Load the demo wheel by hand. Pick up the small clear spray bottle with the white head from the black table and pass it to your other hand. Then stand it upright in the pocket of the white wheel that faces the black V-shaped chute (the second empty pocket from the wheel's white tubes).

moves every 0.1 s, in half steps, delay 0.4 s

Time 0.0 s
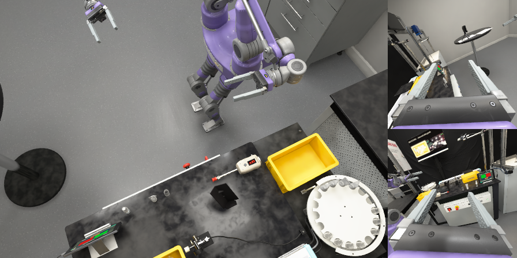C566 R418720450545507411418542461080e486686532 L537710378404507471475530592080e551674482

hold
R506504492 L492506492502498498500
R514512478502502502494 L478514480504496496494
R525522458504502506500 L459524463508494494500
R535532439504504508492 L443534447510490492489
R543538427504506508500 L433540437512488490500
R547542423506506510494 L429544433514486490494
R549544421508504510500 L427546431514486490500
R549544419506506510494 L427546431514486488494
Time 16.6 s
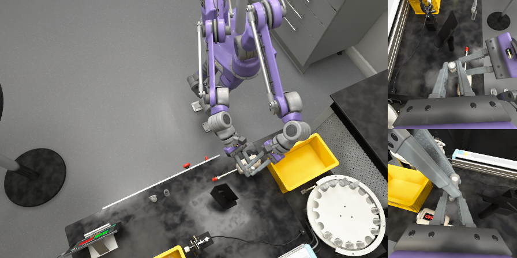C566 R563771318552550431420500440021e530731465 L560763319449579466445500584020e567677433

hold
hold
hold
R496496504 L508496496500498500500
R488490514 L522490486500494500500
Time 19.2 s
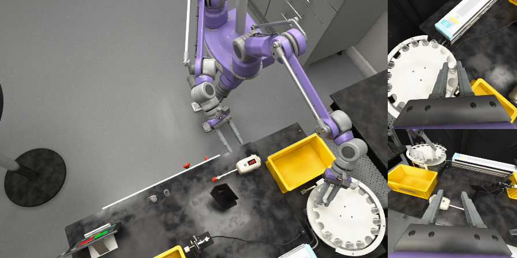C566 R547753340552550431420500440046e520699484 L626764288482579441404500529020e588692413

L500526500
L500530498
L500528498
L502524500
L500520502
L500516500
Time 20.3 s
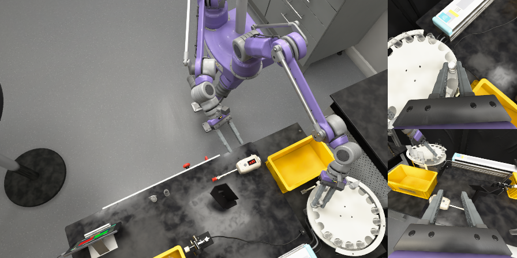C566 R547753340552550431420500440046e520699484 L625773287482579441404500529020e589695410

L500502500500498500524
hold
hold
hold
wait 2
L502490506
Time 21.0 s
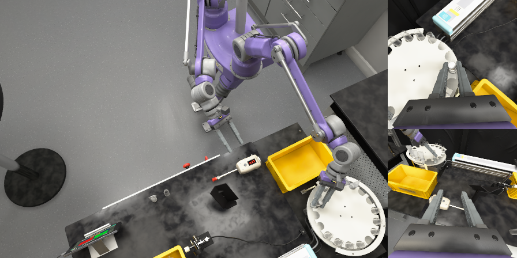C566 R547753340552550431420500440046e520699484 L625773287482579441404500528023e589695410

L506476516
L511456530
L513436544
L515424552
L515422552
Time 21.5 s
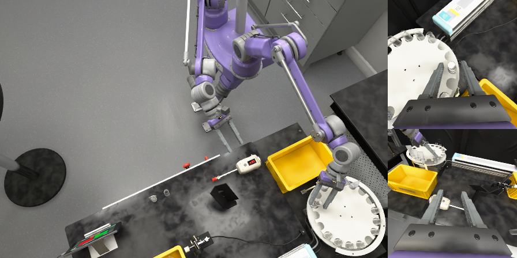C566 R547753340552550431420500440046e520699484 L626773288482579441404500528044e589694411

L513432544
L511448532
L506468518
hold
L500498500
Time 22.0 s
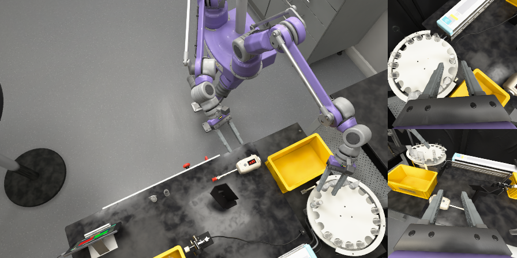C566 R547753340552550431420500440046e520699484 L629756299482579441404500528044e586685421

hold
hold
hold
hold
hold
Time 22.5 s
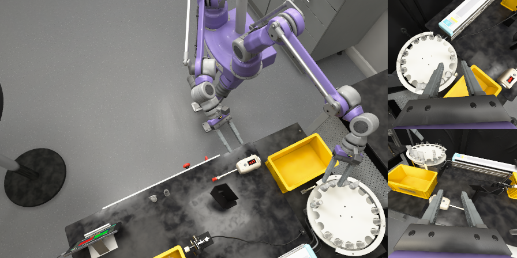C566 R547753340552550431420500440046e520699484 L631749304482579441404500528044e585683425

hold
hold
hold
hold
hold
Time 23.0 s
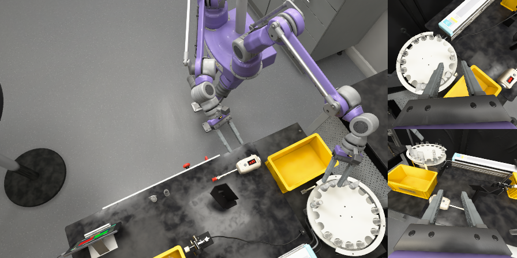C566 R547753340552550431420500440046e520699484 L630749303482579441404500528044e585683425

hold
hold
hold
hold
hold
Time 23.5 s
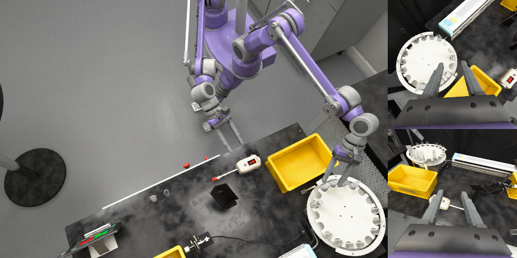C566 R547753340552550431420500440046e520699484 L630749303482579441404500528044e585683425

done
